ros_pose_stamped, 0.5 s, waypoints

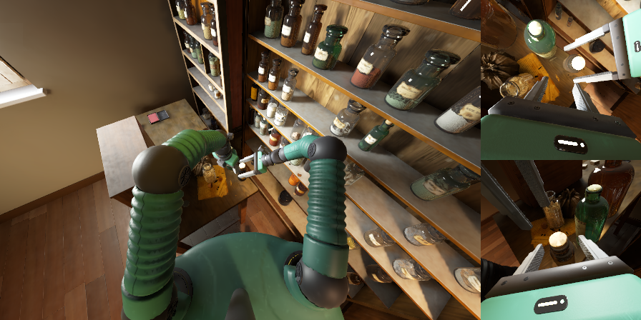R 557 -67 85, 13 80 -58, 99 -15 0, 83. L 532 -7 148, 12 -12 -98, -63 -77 2, 60. Base. Camera 106 -10 848, 55 -6 -83, -11 -99 0
right_pose: {position: {x: 0.5569, y: -0.0668, z: 0.0848}, orientation: {x: -0.675, y: -0.579, z: -0.348, w: 0.297}}
right_gripper: {position: 0.0830}
left_pose: {position: {x: 0.5315, y: -0.0074, z: 0.1479}, orientation: {x: 0.938, y: -0.335, z: 0.079, w: 0.038}}
left_gripper: {position: 0.0597}
base: {forward: 0.0000, left: 0.0000, turn_left: 0.000}

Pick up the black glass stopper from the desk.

right_pose: {position: {x: 0.5287, y: -0.0535, z: 0.1970}, orientation: {x: -0.590, y: -0.623, z: -0.346, w: 0.380}}
right_gripper: {position: 0.0640}
left_pose: {position: {x: 0.4795, y: 0.1132, z: 0.1375}, orientation: {x: 0.998, y: -0.045, z: 0.045, w: 0.024}}
base: {forward: -0.0001, left: -0.0001, turn_left: 0.000}
